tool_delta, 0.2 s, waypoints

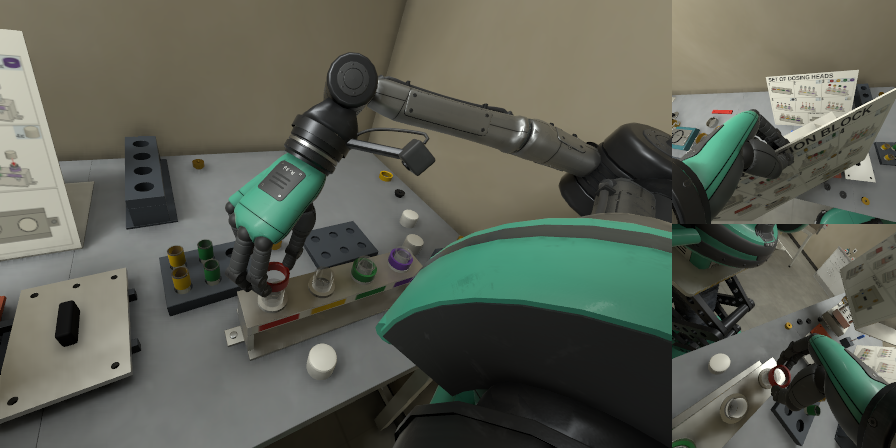R -23 277 228, 0 100 0, -61 0 -79, 30, tips 14 24 124, 24 69 125, 7 69 125, -10 42 56, -22 42 51. L -415 -57 14, 29 94 19, 82 -14 -56, 0, tips 15 -37 124, 21 -48 125, 4 -48 123, -13 -46 121, -28 -49 109. Base. Head -52 32. Camera 391, 12 63 77, 98 -18 0

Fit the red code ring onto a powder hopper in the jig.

R502503501500500496485t501511498i499494498m500494498r500500501l500500500 L500501499t505462479i497531480m501506497r502507496l500500500 B500500500
